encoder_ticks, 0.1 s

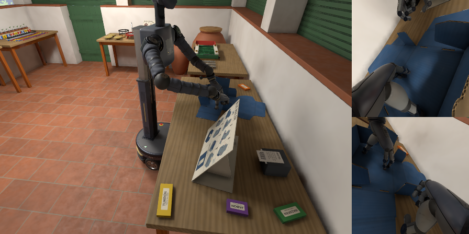R joints 57 51 -78 83 108 -34 -50, 580 -198 75, 12 18 -98, 50 84 21, 28, tips 16 16 107, 16 77 107, 7 43 74, -10 40 66, -21 39 59. L joints 32 25 -58 100 24 -61 27, 500 27 16, 1 -1 -100, -84 55 -2, 92, tips 15 5 125, 21 -103 125, 4 -100 125, -12 -104 122, -28 -103 103. Torso joints 748. Base. Camera 666 -1380 780, -28 77 -57, 94 34 0
2701,2632,1163,2997,3278,1663,1476,28,16,16,107,16,77,107,7,43,74,-10,40,66,-21,39,59,2407,2337,1385,3185,2317,1354,2352,92,15,5,125,21,-103,125,4,-100,125,-12,-104,122,-28,-103,103,748,0,0,2048

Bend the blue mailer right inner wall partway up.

2657,2672,1199,2990,3331,1608,1367,29,16,17,107,16,76,108,7,43,74,-10,40,65,-21,40,59,2404,2336,1380,3169,2326,1359,2345,95,15,9,124,21,-102,125,4,-103,125,-12,-104,122,-28,-103,103,747,0,0,2048
